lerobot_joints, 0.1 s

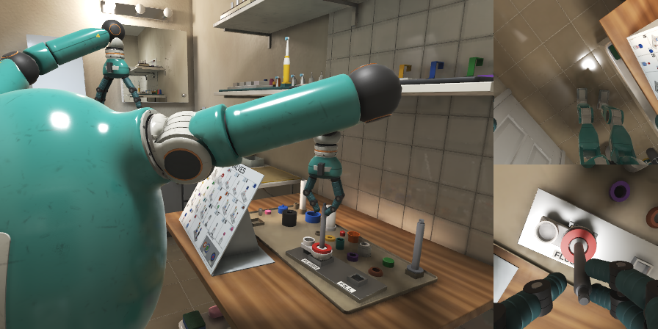R joints 36 109 -37 107 105 -76 124, 345 -502 172, -1 -1 -100, -32 -95 1, 15, tips 0 -16 146, 12 15 146, -12 17 146. L joints 116 56 -66 71 -72 115 -43, 492 193 442, 0 0 -100, 0 -100 0, 126, tips 0 75 145, 12 -74 147, -12 -74 147. Torso joints 480. Base. Camera -497 -448 463, 96 18 -21, 19 -98 1
{"right_j1.pos": 35.6, "right_j2.pos": 108.8, "right_j3.pos": -37.0, "right_j4.pos": 106.9, "right_j5.pos": 104.7, "right_j6.pos": -75.7, "right_j7.pos": 123.8, "right_grip.pos": 12, "right_thumb_x.pos": 0.0, "right_thumb_y.pos": -16.1, "right_thumb_z.pos": 145.6, "right_index_x.pos": 11.5, "right_index_y.pos": 15.5, "right_index_z.pos": 146.1, "right_middle_x.pos": -11.5, "right_middle_y.pos": 16.6, "right_middle_z.pos": 146.4, "left_j1.pos": 116.1, "left_j2.pos": 55.6, "left_j3.pos": -66.1, "left_j4.pos": 71.0, "left_j5.pos": -72.2, "left_j6.pos": 115.4, "left_j7.pos": -43.1, "left_grip.pos": 100, "left_thumb_x.pos": 0.0, "left_thumb_y.pos": 75.1, "left_thumb_z.pos": 145.4, "left_index_x.pos": 11.5, "left_index_y.pos": -74.0, "left_index_z.pos": 146.6, "left_middle_x.pos": -11.5, "left_middle_y.pos": -74.0, "left_middle_z.pos": 146.5, "t1.pos": 480.4, "forward.pos": 0.0, "left.pos": 0.0, "turn_left.pos": 0.0}

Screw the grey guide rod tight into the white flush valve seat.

{"right_j1.pos": 35.0, "right_j2.pos": 109.1, "right_j3.pos": -36.5, "right_j4.pos": 107.4, "right_j5.pos": 104.6, "right_j6.pos": -75.5, "right_j7.pos": 97.5, "right_grip.pos": 13, "right_thumb_x.pos": 0.0, "right_thumb_y.pos": -17.0, "right_thumb_z.pos": 145.6, "right_index_x.pos": 11.5, "right_index_y.pos": 16.3, "right_index_z.pos": 146.0, "right_middle_x.pos": -11.5, "right_middle_y.pos": 16.5, "right_middle_z.pos": 146.4, "left_j1.pos": 116.1, "left_j2.pos": 55.7, "left_j3.pos": -66.1, "left_j4.pos": 71.0, "left_j5.pos": -72.2, "left_j6.pos": 115.5, "left_j7.pos": -43.1, "left_grip.pos": 100, "left_thumb_x.pos": 0.0, "left_thumb_y.pos": 75.1, "left_thumb_z.pos": 145.4, "left_index_x.pos": 11.5, "left_index_y.pos": -74.0, "left_index_z.pos": 146.6, "left_middle_x.pos": -11.5, "left_middle_y.pos": -74.0, "left_middle_z.pos": 146.5, "t1.pos": 480.4, "forward.pos": 0.0, "left.pos": 0.0, "turn_left.pos": 0.0}
